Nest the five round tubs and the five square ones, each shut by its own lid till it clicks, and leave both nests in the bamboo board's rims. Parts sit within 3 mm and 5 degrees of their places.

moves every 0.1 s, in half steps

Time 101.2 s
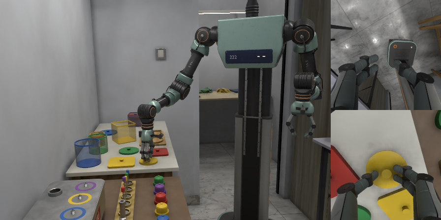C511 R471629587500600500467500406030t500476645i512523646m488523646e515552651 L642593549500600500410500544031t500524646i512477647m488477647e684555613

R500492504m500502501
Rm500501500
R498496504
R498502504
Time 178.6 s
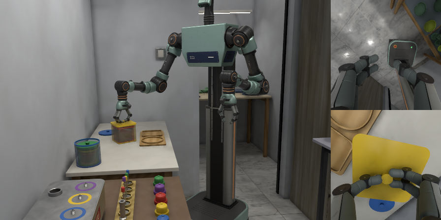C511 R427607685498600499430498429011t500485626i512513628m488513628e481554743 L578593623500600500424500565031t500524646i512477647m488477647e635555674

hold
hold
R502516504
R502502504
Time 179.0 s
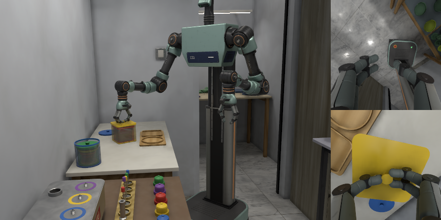C511 R427607685498600499430498429011t500486626i512514628m488513628e481554743 L578593623500600500424500565031t500524646i512477647m488477647e635555674

R502490502502502498500
R502480504502506500500
R505462506500512500500
R511450505498516502500t500514491i500486492m500486492
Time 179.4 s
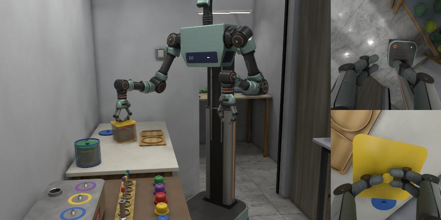C511 R427605685499600500427500432010t500487627i512514630m488514630e481554744 L577593623500600500424500565031t500524646i512477647m488477647e635555674

R517456512500516502500
R526468519500516500500
R535478528500520500500
R546488535500522502500
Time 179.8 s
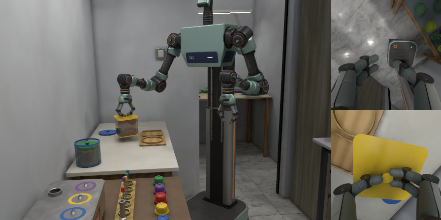C511 R431597688498600500419498441010t500487628i512514630m488514630e482553751 L578593623500600500424500565031t500524646i512477647m488477647e635555674

R555492542498524502500
R557494546498526502500
R555496542498526502500
R548496537498524502500
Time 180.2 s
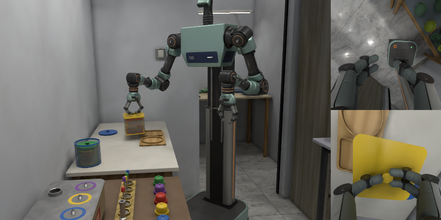C511 R444596698496600499408496460010t500487628i512514630m488514630e488552765 L578593623500600500424500565031t500524646i512477647m488477647e635555674

R537496526500518500500
R524498517500510498500
R513498509500504500500
R506496503500502500500
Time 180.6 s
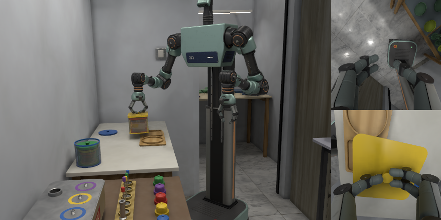C511 R449597703495600499405495469010t500487628i512514630m488514630e490551771 L578593623500600500424500565031t500524646i512477647m488477647e635555674

hold
hold
hold
hold
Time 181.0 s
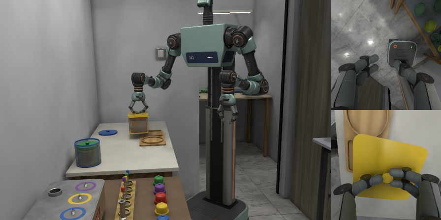C511 R450597703496600499405496469010t500487628i512514630m488514630e490551772 L578593623500600500424500565031t500524646i512477647m488477647e635555674

R500496502
hold
R500496502
hold
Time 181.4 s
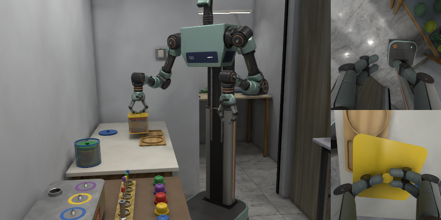C511 R449597703496600499405496469010t500487628i512514630m488514630e490550772 L578593623500600500424500565031t500524646i512477647m488477647e635555674

hold
hold
hold
hold
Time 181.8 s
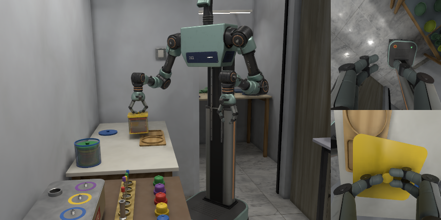C511 R449597703496600499405496469010t500487628i512514630m488514630e490550772 L578593623500600500424500565031t500524646i512477647m488477647e635555674

hold
hold
R513498505
R525500509500500502500
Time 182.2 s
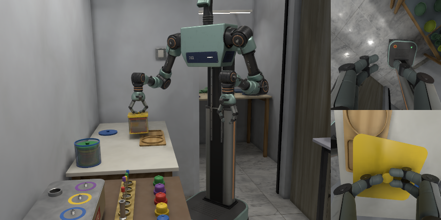C511 R450597703496600499405496469010t500487628i512514630m488514630e490550772 L577593623500600500424500565031t500524646i512477647m488477647e635555674

R542504513
R554504516
R560506517500500502500
R558506518
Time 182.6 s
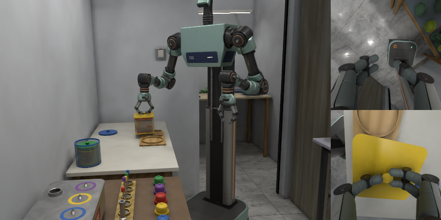C511 R460599706495600499405495469010t500487628i512514630m488514630e501552776 L578593623500600500424500565031t500524646i512477647m488477647e635555674

R548504515500500502500
R538502512
R529502509
R521500508
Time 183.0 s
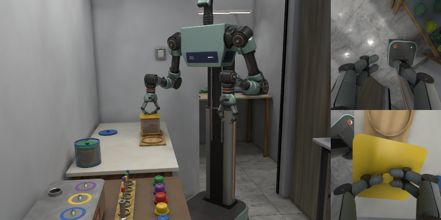C511 R469600709494600500405494469010t500487628i512514630m488514630e511552778 L578593623500600500424500565031t500524646i512477647m488477647e635555674

R513498505
hold
hold
hold
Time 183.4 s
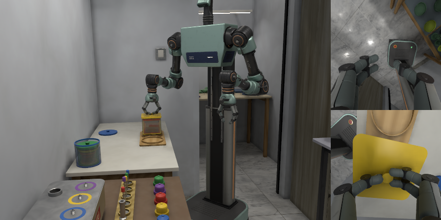C511 R470600709494600500405494469010t500487628i512514630m488514630e513552778 L578593623500600500424500565031t500524646i512477647m488477647e635555674

hold
R502496500498500502500
hold
hold
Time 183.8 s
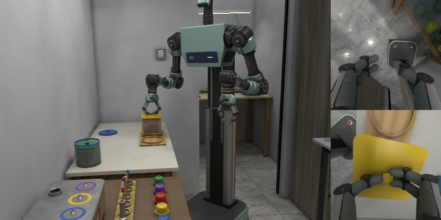C511 R470600709493600499405493469010t500487628i512514630m488514630e514552778 L578593623500600500424500565031t500524646i512477647m488477647e635555674

R502498500
R504500500
R502504500
R502508500t500514491i500486491m500486491
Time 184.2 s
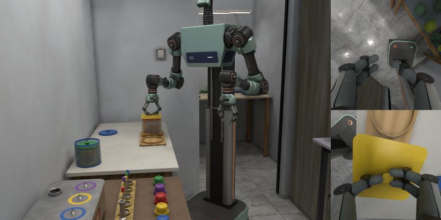C511 R470601709493600499405493469010t500487628i512514630m488514630e515552778 L578593623500600500424500565031t500524646i512477647m488477647e635555674

R502510500
R502508500
R500506500
R500506500
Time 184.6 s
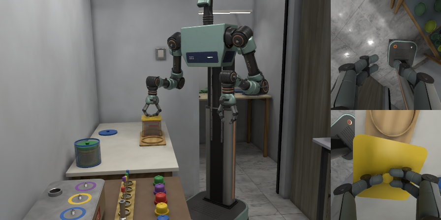C511 R470604709493600499405493469010t500487628i512514630m488514630e516552777 L578593623500600500424500565031t500524646i512477647m488477647e635555674

R500504500498498500500
hold
hold
Rt500512493i500488493m500488493
Rt500505497i500495497m500494497
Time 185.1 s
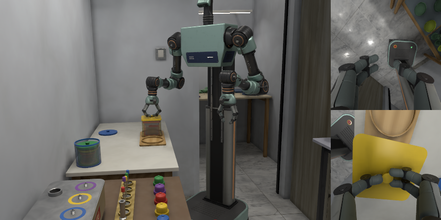C511 R470604709493600498405493469011t500486627i512514629m488514630e516552778 L578593623500600500424500565031t500524646i512477647m488477647e635555674

R502498502t500499500i500500501m500500501
Rt500498500i500501500m500501500
R502496500t500497500i500502500m500502500
R502492500t500497500i500503499m500503499
